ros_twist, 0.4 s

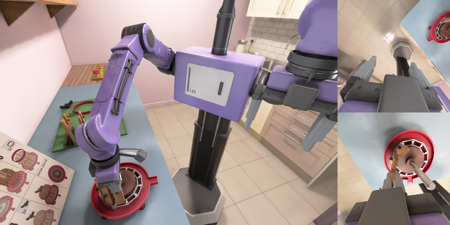R 589 -59 1024, 0 0 -100, -65 -76 0, 10. L 389 260 1267, 0 0 -100, 0 -100 0, 94. Base. Camera 710 216 1468, -68 -48 -56, -59 81 2

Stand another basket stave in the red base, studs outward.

right_twist: {linear: {x: 0.000, y: 0.000, z: -0.042}, angular: {x: 0.00, y: 0.00, z: 0.00}}
right_gripper: {position: 0.000}
left_twist: {linear: {x: 0.000, y: 0.000, z: 0.000}, angular: {x: 0.00, y: 0.00, z: 0.00}}
left_gripper: {position: 0.094}
cmd_vel: {linear: {x: 0.000, y: 0.000}, angular: {z: 0.000}}
